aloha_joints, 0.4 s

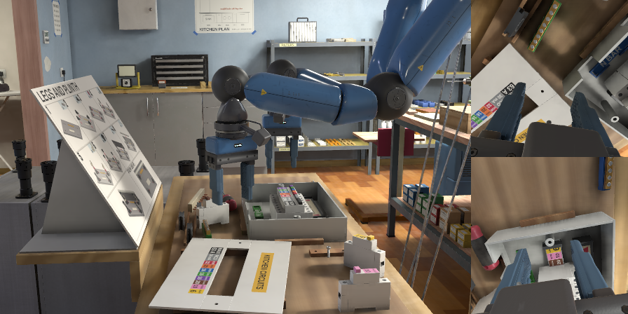R joints -25 14 97 0 -111 116, 471 -24 121, 0 -1 -100, -100 1 0, 52. L joints 4 29 73 0 -102 -66, 608 257 118, 0 0 -100, -88 -47 0, 59. Torso joints 806. Base. Camera 647 1298 414, -4 -98 -20, -100 5 -1
[0.066, 0.514, 1.268, -0.003, -1.780, -1.152, 0.62, -0.444, 0.241, 1.691, -0.002, -1.931, 2.022, 0.55, 0.806, 0.000, 0.000, 0.000]

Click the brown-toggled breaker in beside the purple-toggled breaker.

[0.072, 0.515, 1.264, 0.001, -1.777, -1.158, 0.62, -0.451, 0.245, 1.685, -0.005, -1.931, 2.029, 0.55, 0.806, 0.000, -0.003, -0.002]
